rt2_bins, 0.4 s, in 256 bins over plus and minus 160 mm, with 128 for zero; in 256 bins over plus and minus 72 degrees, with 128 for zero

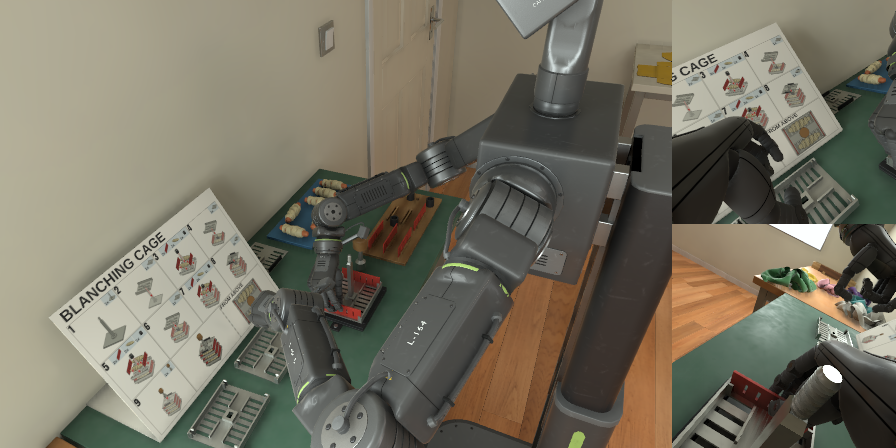R 402 56 45, -30 7 -95, -2 100 8, 0, tips 12 33 104, 21 46 105, 5 46 105, -8 35 50, -17 34 46. L 448 205 130, 7 -36 -93, -98 17 -14, 18, tips 14 -18 91, 14 -61 92, 5 -36 62, -8 -34 55, -18 -33 50. Base. Camera 15 759 855, 38 -71 -59, -90 -44 -5

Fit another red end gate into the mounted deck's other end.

0 129 128 137 128 128 128 237 128 123 129 128 132 128 128 132 129 128 128 128 128 128 128 128 128 128 128 128 128 196 128 128 128 128 128 128 128 128 128 128 128 128 128 128 128 128 128 128
